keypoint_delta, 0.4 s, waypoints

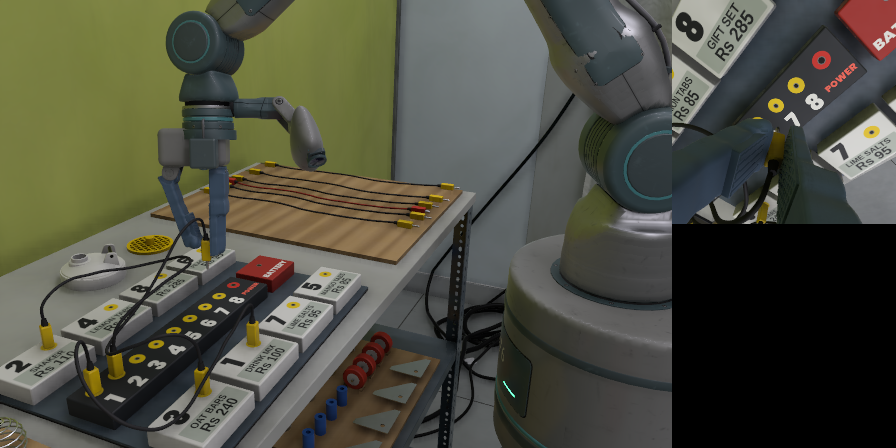R -160 312 730, 0 97 -25, 100 0 3, 11. Base. Camera 1283, 0 36 93, 100 0 0

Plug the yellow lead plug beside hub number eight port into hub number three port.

R461453429528500496505499506 B500500500
